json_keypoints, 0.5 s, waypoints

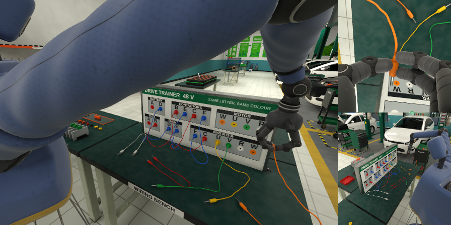R 880 -483 294, 10 8 -99, -53 85 1, 4, tips 0 -15 160, 15 11 160, -15 13 161. Base. Camera 221 -688 642, 53 78 -34, 83 -56 1
{"arm": {"points": [868.1, -492.6, 413.2, 886.4, -493.5, 294.0, 873.7, -473.2, 294.3], "thumb": [0.0, -14.6, 159.6], "index": [15.2, 10.7, 159.6], "middle": [-15.2, 12.9, 161.3]}, "base": [0.0, 0.0, 0.000]}

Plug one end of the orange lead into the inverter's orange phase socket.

{"arm": {"points": [926.1, -408.3, 252.2, 944.9, -408.4, 133.3, 935.0, -391.0, 133.3], "thumb": [0.0, 5.7, 145.3], "index": [15.2, -3.6, 151.2], "middle": [-15.2, -5.7, 150.2]}}
